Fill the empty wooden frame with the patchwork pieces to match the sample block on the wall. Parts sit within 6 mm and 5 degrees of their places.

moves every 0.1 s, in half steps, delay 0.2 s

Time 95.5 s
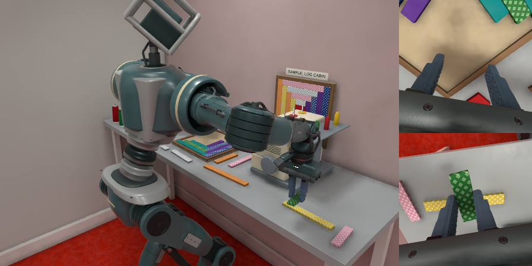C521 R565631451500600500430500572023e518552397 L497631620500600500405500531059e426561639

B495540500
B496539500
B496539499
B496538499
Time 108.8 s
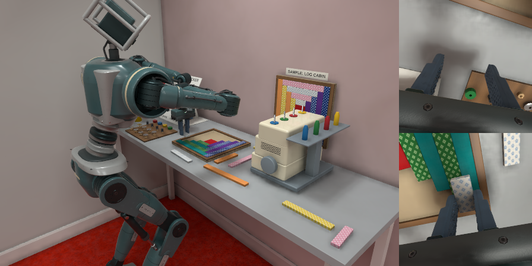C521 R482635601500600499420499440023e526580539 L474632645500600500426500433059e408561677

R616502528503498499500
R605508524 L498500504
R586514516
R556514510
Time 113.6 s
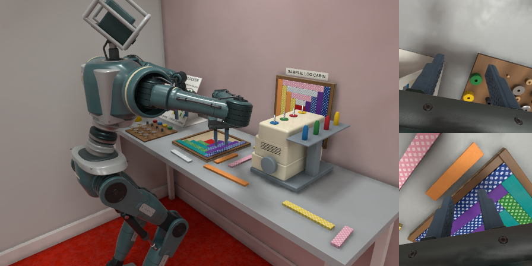C521 R519636557500600501400500499034e525573482 L471631650500600500426500433059e403561678

R505490383499550502500
R507488384498548499500
R505486383498548499500
R507486384500548500500
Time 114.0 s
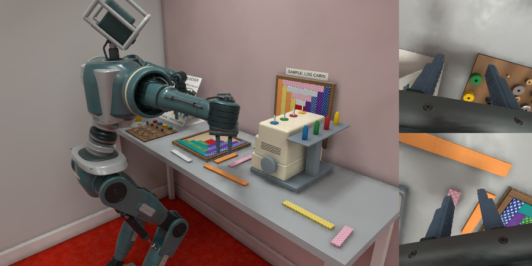C521 R520634535499600501405499531034e514567463 L471631650500600500426500433059e403561678

R509488385500546500500
R508492391499540502500e402464449
R506496401499532502500
R506504416500522500500
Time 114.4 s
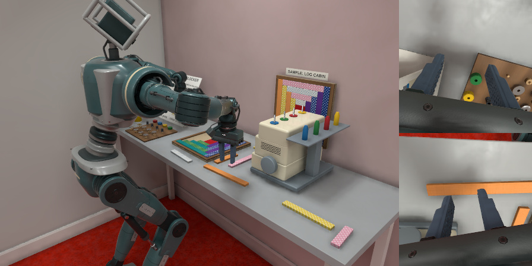C521 R522631507500600500423500564034e487555443 L471631650500600500426500433059e403561678

R505508440498514499500
R504506469
R501502492
R500500500500500500500
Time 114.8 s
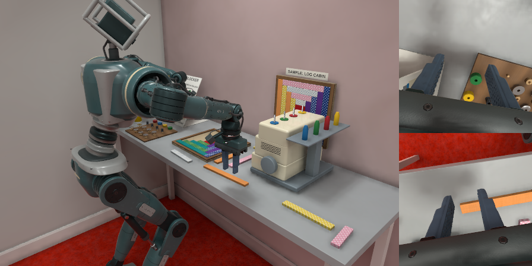C521 R523631494500600500432500573034e476551440 L471631650500600500426500433059e403561678

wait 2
B500497500
B501493500
R500502500 B502489500
B502486500
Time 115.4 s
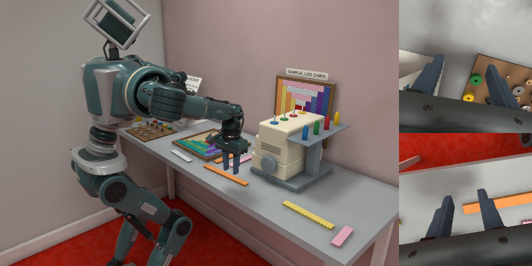C521 R523631493500600500432500573034e477551439 L471631649500600500426500433059e404561678

B503482500
B503478500
B504475500
B504472501
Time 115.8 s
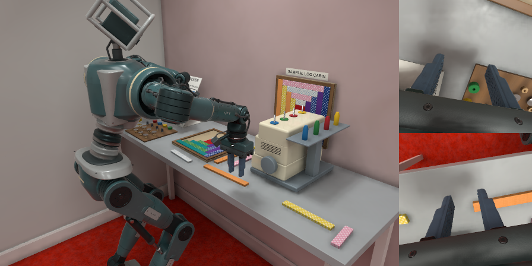C521 R528631489500600500432500573034e481551435 L476631645500600500426500433059e408561674

B504470501
B505467500
B505466500
B505464500
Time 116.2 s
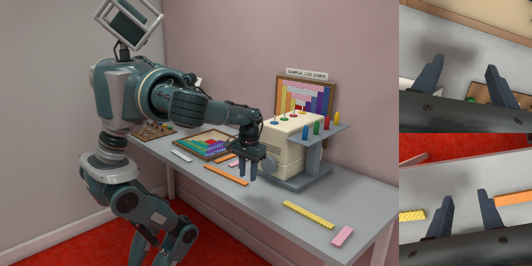C521 R538631479500600500431500573034e492551425 L486631635500600500426500433059e419561663

B505462500
B506461500
B506461500
B506461500
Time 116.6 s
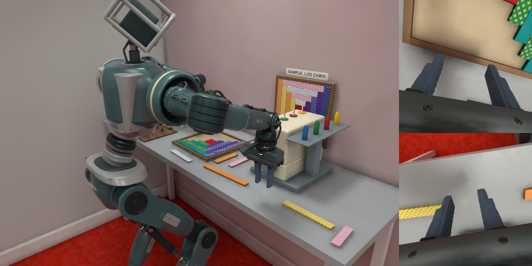C521 R550632468500600500431500573034e504551413 L498631624500600500426500433059e431561652

B505462500
B505463501
B505464501
B505466500
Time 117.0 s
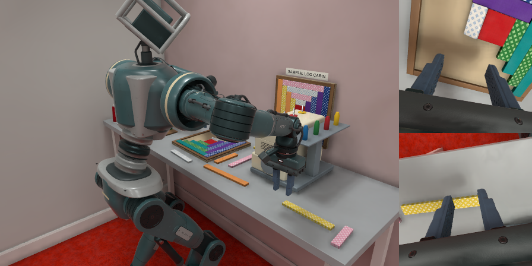C521 R563631456500600500431500573034e516551402 L510631612500600500426500432059e443561641

B505468500
B505469500
B504472500
B503476500
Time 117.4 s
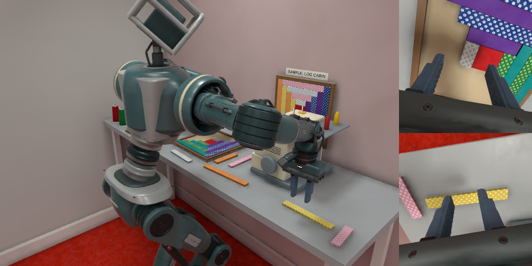C521 R572632448500600500431500573034e524551394 L520631604500600500426500432059e451561633

B503479500
B503482500
B502486500
B501490500
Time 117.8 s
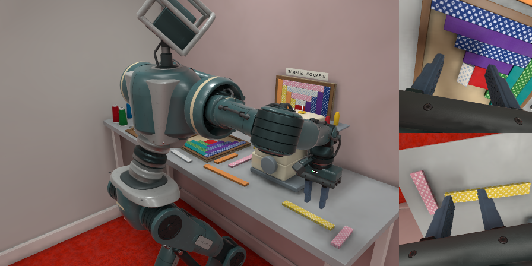C521 R580632440500600500431500573034e534551385 L528631596500600500426500432059e460561624

B501494500
hold
hold
hold
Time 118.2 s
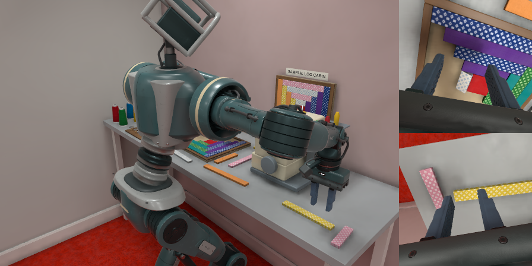C521 R582632438500600500431500573034e536551383 L530631594500600500426500432059e462561622

hold
hold
L527506492500500500475
L556510484
L580508474
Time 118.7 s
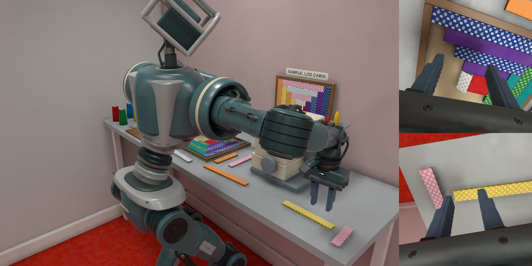C521 R582632438500600500431500573034e536551384 L530631594500600500426500432059e462561622

L592502471
L597496469
L595496468
L582502473
